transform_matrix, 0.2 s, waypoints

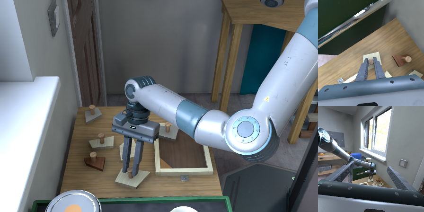R 421 -50 514, 15 99 -7, 98 -15 -8, 128. L 527 485 47, 2 31 -95, 100 -7 0, 20. Camera 246 1128 858, 23 -74 -63, -95 -31 3
right matrix: 0.088 0.985 0.149 0.421 0.058 -0.154 0.986 -0.050 0.994 -0.078 -0.071 0.514; gripper: 0.128
left matrix: 0.067 0.998 0.020 0.527 0.949 -0.070 0.309 0.485 0.309 -0.002 -0.951 0.047; gripper: 0.020

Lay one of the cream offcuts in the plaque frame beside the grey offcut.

right matrix: 0.087 0.985 0.149 0.421 0.058 -0.154 0.986 -0.050 0.995 -0.077 -0.071 0.514
left matrix: 0.067 0.998 0.021 0.527 0.949 -0.070 0.309 0.485 0.309 -0.001 -0.951 0.051; gripper: 0.000
